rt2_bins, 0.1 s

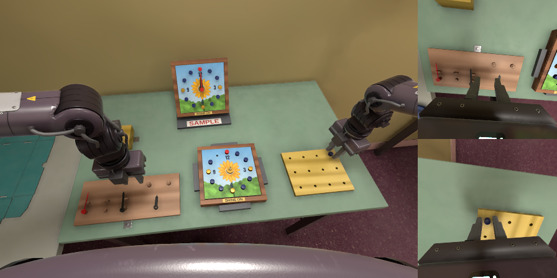R 490 -443 30, 0 0 -100, -95 -31 0, 24. L 353 215 111, 0 0 -100, 10 -99 0, 32. Base. Head 0 56. Camera 126 -1 658, 56 0 -83, 0 -100 0

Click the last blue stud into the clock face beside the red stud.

0 128 128 128 128 128 128 200 128 128 128 128 128 128 181 128 128 128 128 128
